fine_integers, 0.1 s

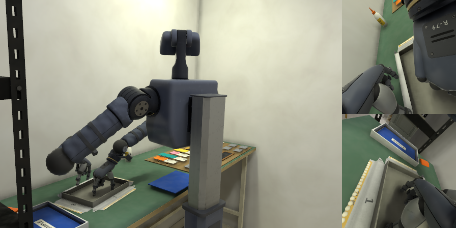R 335 204 16, 0 0 -100, -1 100 0, 57, tips 15 -3 124, 15 95 125, 6 43 74, -10 40 66, -21 39 60. L 458 247 42, -2 16 -99, -55 82 14, 53, tips 14 0 125, 15 -94 125, 6 -43 75, -10 -40 67, -22 -39 60. Base. Camera -765 835 583, 71 -69 -15, -69 -72 3
33509,20392,1647,-88,31404,34,5732,1526,-290,12388,1483,9537,12452,641,4345,7397,-954,4038,6633,-2141,3944,5958,45761,24696,4155,-8974,29699,2419,5325,1420,-20,12474,1492,-9366,12499,642,-4324,7467,-971,-4044,6650,-2159,-3906,6013,0,0,0

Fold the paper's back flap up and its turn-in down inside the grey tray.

33563,20238,1076,-74,31397,30,3993,1521,652,12480,1583,8737,12652,642,4347,7408,-956,4053,6634,-2107,3950,5898,45524,24702,3329,-9662,28840,698,5257,1557,-38,12381,1497,-9362,12502,644,-4323,7457,-968,-4046,6708,-2122,-3909,6040,-3,0,4
